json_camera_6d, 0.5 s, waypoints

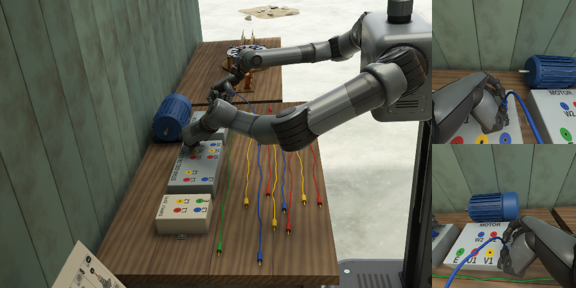R 17 -140 1827, -4 98 -20, -92 5 40, 2, tips 17 33 107, 25 60 109, 6 44 72, -13 41 64. L -68 -12 1623, 12 37 92, 97 -25 -2, 2, tips 14 -33 108, 25 -59 108, 6 -44 69, -13 -41 60. Base. Camera 814, -10 -88 -47
{"right": {"position": [0.017, -0.140, 1.827], "rotation": [-0.400, -0.201, -0.894, -0.916, 0.049, 0.398], "gripper": 0.002, "thumb": [0.017, 0.033, 0.107], "index": [0.025, 0.060, 0.109], "middle": [0.006, 0.044, 0.072], "ring": [-0.013, 0.041, 0.064]}, "left": {"position": [-0.068, -0.012, 1.623], "rotation": [-0.224, -0.896, 0.384, 0.967, -0.252, -0.024], "gripper": 0.002, "thumb": [0.014, -0.033, 0.108], "index": [0.025, -0.059, 0.108], "middle": [0.006, -0.044, 0.069], "ring": [-0.013, -0.041, 0.060]}, "base": [0.000, 0.000, 0.000]}

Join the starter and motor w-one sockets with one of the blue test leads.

{"right": {"position": [0.017, -0.147, 1.825], "rotation": [-0.398, -0.202, -0.895, -0.917, 0.047, 0.397], "gripper": 0.005, "thumb": [0.018, 0.031, 0.108], "index": [0.025, 0.061, 0.109], "middle": [0.006, 0.043, 0.075], "ring": [-0.013, 0.041, 0.067]}, "left": {"position": [-0.069, -0.020, 1.619], "rotation": [-0.223, -0.896, 0.384, 0.968, -0.251, -0.024], "gripper": 0.004, "thumb": [0.016, -0.031, 0.108], "index": [0.025, -0.061, 0.109], "middle": [0.006, -0.044, 0.073], "ring": [-0.013, -0.041, 0.065]}, "base": [0.000, 0.000, 0.000]}
